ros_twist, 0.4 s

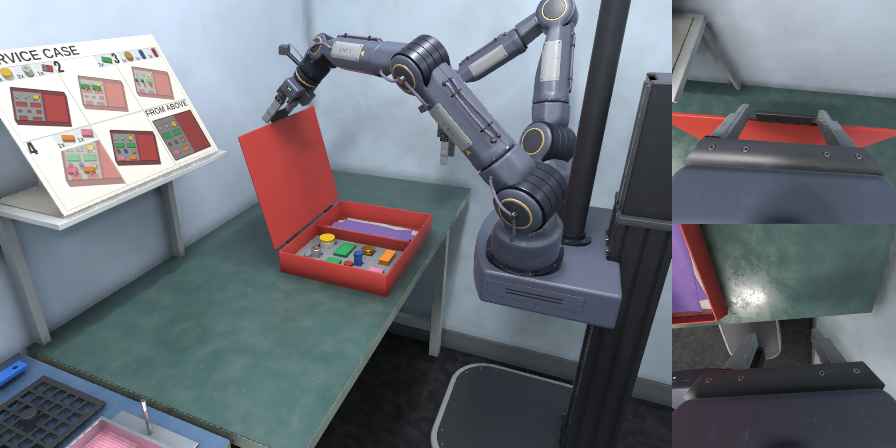R 347 -304 191, 0 0 -100, 0 -100 0, 78. L 729 51 372, 69 0 -72, 0 -100 0, 98. Base. Camera 7 1180 657, 40 -81 -42, -90 -43 -3

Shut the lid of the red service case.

right_twist: {linear: {x: 0.000, y: 0.000, z: 0.000}, angular: {x: 0.00, y: 0.00, z: 0.00}}
right_gripper: {position: 0.078}
left_twist: {linear: {x: 0.004, y: -0.004, z: 0.000}, angular: {x: 0.00, y: 0.00, z: 0.00}}
left_gripper: {position: 0.094}
cmd_vel: {linear: {x: 0.000, y: 0.000}, angular: {z: 0.000}}
